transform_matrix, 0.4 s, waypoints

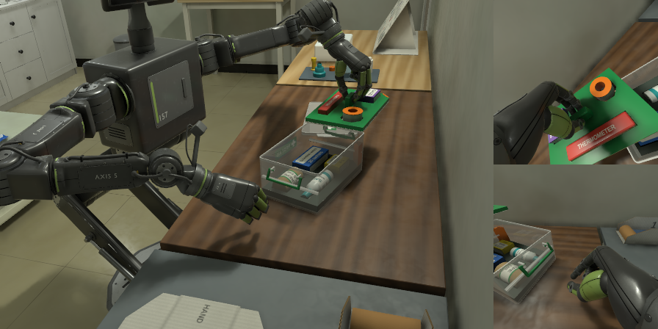R 482 -196 838, 8 61 -79, 99 2 11, 0, tips 15 37 124, 16 57 126, 6 44 75, -10 40 66, -21 39 59. L 535 188 955, 1 0 -100, -100 2 -1, 9, tips 15 -34 124, 24 -58 125, 6 -57 126, -10 -42 56, -22 -42 51. Base. Camera 928 -879 1396, -49 72 -49, 84 53 -6
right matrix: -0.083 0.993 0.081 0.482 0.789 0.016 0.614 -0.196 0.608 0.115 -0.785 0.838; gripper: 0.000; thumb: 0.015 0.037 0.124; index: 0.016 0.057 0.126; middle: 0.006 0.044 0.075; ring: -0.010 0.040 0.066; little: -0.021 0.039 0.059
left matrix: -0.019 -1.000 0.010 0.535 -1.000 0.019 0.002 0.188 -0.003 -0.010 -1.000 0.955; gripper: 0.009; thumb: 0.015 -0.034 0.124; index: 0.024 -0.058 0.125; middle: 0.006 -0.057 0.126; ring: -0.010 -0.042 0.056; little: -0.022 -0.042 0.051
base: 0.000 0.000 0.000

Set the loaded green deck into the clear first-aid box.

right matrix: -0.083 0.993 0.081 0.482 0.789 0.016 0.615 -0.197 0.609 0.115 -0.785 0.837; index: 0.016 0.057 0.125; middle: 0.006 0.044 0.074; little: -0.021 0.039 0.060
left matrix: -0.090 -0.996 0.005 0.508 -0.996 0.090 0.002 0.031 -0.002 -0.004 -1.000 0.953; gripper: 0.000; thumb: 0.016 -0.051 0.118; index: 0.023 -0.050 0.122; middle: 0.005 -0.049 0.121; ring: -0.011 -0.041 0.057
